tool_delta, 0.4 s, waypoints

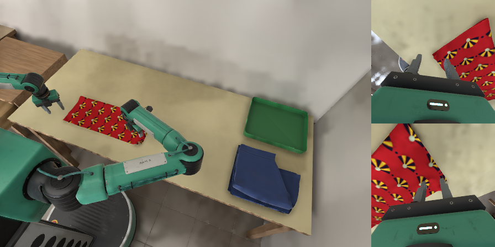R -222 955 562, 0 100 0, 72 0 -69, 36. L -684 922 680, 1 100 0, 91 -1 42, 60. Base. Camera 1006, 3 84 55, 100 -4 0

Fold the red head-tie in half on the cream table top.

R451497500500500461500 L500500500 B500500500
